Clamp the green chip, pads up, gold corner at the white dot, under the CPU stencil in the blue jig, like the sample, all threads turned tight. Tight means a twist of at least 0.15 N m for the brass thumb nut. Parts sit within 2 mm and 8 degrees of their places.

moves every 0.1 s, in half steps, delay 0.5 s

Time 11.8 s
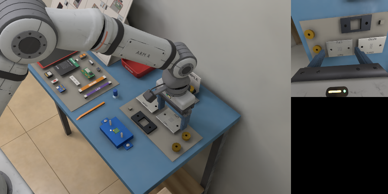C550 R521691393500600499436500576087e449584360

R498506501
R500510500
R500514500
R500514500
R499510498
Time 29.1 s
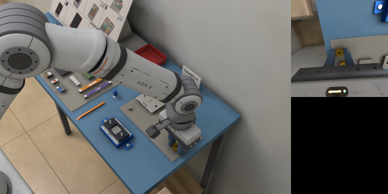C550 R523695369500600500436500577025e450582350

R400478521501470502500
R394494523500468500500
R393500521500466500500
R403500518501468502500
R424504515501472502500
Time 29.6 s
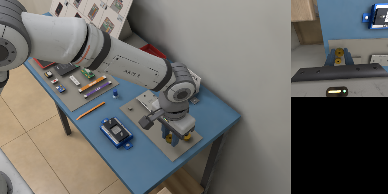C550 R516685371500600500430500571024e443577349

R448508512500480503500
R472510506
R490508503500498500500
R496504501
hold
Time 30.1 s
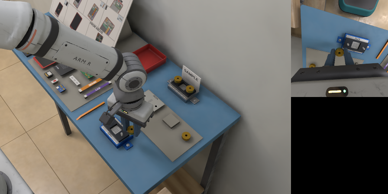C550 R490683376500600500412500548024e424568347

hold
hold
R502504499
R502508499
R500510500
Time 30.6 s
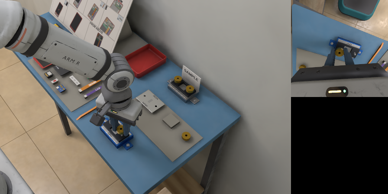C550 R484685377500600500409500542024e420566347

R500510500
hold
hold
hold
R500504500500504500500
R500508500500510500500
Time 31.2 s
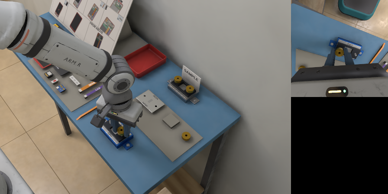C550 R484687377500600500409500542024e421567348

hold
R500500500500510500500
R500500500500544500500
R500500500500584500500
R500500500500606500500
R500500500500610500500
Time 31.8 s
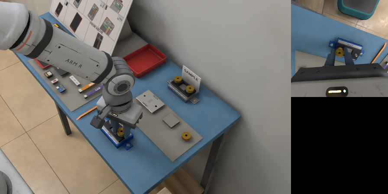C550 R484688377500600500411500545024e422567348

R500500500500608500500
R500500500498608501500
R500500500498608501500
R500500500500610500500
R500500500500610500500
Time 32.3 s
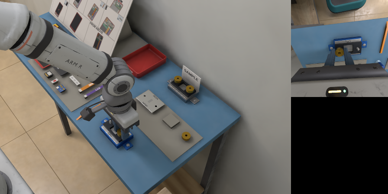C550 R484689377500600500445500584024e422567348

R500500500500608500500
R500500500500608500500
R500500500500610500500
R500500500500610500500
R501500502498608501500
